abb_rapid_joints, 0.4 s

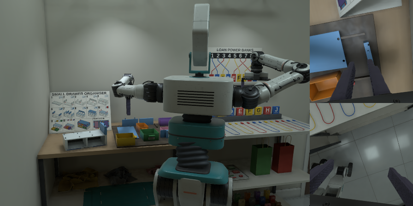R joints 128 57 -104 101 -67 104 -135, 420 -300 1138, 0 0 -100, 0 -100 0, 128. L joints 81 58 -67 53 -102 100 109, 517 552 974, -1 -1 -100, 90 44 -1, 30. Torso joints 384. Base. Camera -1282 -139 1416, 95 26 -19, 26 -96 1
T_ROB_R: MoveAbsJ [127.7,56.7,-104.0,101.0,-66.6,103.6,-135.5], vmax, fine, tool0;
T_ROB_R: g_MoveTo 128.0;
T_ROB_L: MoveAbsJ [81.2,58.5,-67.4,52.8,-102.4,99.7,108.7], vmax, fine, tool0;
T_ROB_L: g_MoveTo 29.8;
Set_torso [384.2];
Set_base [0.0,0.0,0.0];

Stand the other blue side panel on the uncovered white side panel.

T_ROB_R: MoveAbsJ [127.7,56.8,-104.0,101.0,-66.5,103.6,-135.5], vmax, fine, tool0;
T_ROB_L: MoveAbsJ [82.2,51.6,-68.1,41.8,-104.8,96.8,110.8], vmax, fine, tool0;
Set_base [0.0,0.1,0.0];
